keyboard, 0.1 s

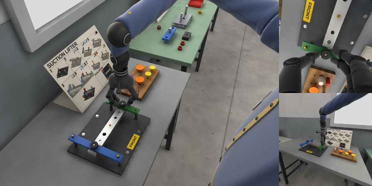R -79 747 693, -2 100 1, -99 -2 16, 36, tips 0 -30 176, 15 29 178, -15 28 178. Base. Camera 856, 0 71 71, 100 0 0

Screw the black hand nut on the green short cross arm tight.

> f1 w1 q10 z3 thumb 0 2 1
